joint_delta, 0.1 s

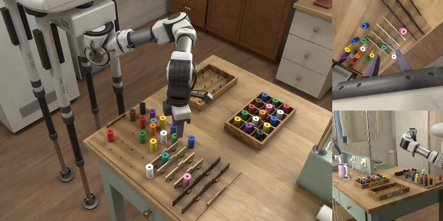R joints -34 114 84 84 66 98 71, 768 -109 1114, 0 0 -100, 83 -56 0, 42. Torso joints 641. Base. Camera 1236 -663 1874, -50 53 -69, 73 69 1

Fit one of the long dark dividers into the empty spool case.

R534485537427520488459496 B500500500
